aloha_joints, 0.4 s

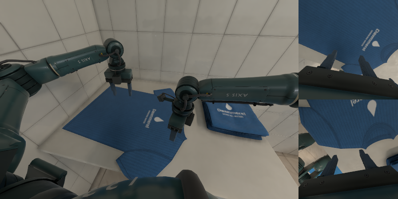R joints 101 15 -105 104 -82 76 7, 386 2 956, 0 1 -100, 98 -18 0, 66. L joints 90 55 -81 97 -89 99 -123, 479 286 1020, 0 0 -100, 25 -97 0, 67. Torso joints 402. Base. Head 18 40. Camera 110 26 1340, 73 24 -64, 31 -95 0
[1.578, 0.952, -1.419, 1.687, -1.549, 1.724, -2.154, 0.60, 1.770, 0.262, -1.824, 1.817, -1.431, 1.323, 0.122, 0.60, 0.402, 0.000, 0.000, 0.000, 0.313, 0.699]

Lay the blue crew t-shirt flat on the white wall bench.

[1.538, 1.061, -1.421, 1.691, -1.572, 1.691, -2.058, 0.61, 1.745, 0.261, -1.843, 1.812, -1.459, 1.304, 0.099, 0.60, 0.402, 0.000, 0.000, 0.000, 0.311, 0.700]
